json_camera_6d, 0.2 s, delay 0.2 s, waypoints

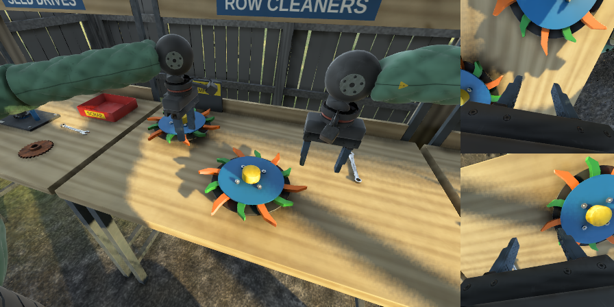R 219 24 509, 0 78 63, -95 -20 24, 70. L -129 -67 619, 0 78 63, -32 60 -73, 54. Base. Camera 519, 0 -78 -63
{"right": {"position": [0.219, 0.024, 0.509], "rotation": [-0.311, 0.599, -0.738, -0.950, -0.197, 0.240], "gripper": 0.070}, "left": {"position": [-0.129, -0.067, 0.619], "rotation": [0.946, 0.201, -0.253, -0.323, 0.597, -0.734], "gripper": 0.054}, "base": [0.000, 0.000, 0.000]}

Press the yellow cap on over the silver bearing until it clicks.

{"right": {"position": [0.245, 0.031, 0.497], "rotation": [-0.322, 0.600, -0.733, -0.947, -0.200, 0.252], "gripper": 0.070}, "left": {"position": [-0.129, -0.067, 0.619], "rotation": [0.947, 0.203, -0.251, -0.323, 0.592, -0.738], "gripper": 0.054}, "base": [0.000, 0.000, 0.000]}
